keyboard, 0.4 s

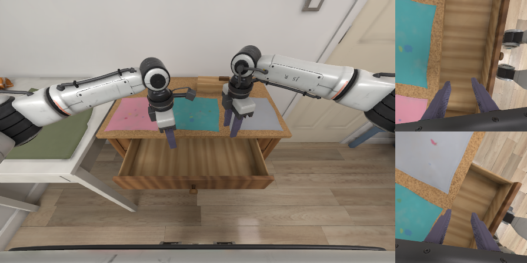R 128 415 362, 2 100 0, 29 0 -96, 49. L -99 427 320, 1 100 1, 26 0 -96, 51. Base. Head 0 50. Camera 1299, 0 77 64, 100 0 0

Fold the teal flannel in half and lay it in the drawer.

R> a23 f7 w4 e13 j1 L> a15 r1 w30 e11 j1
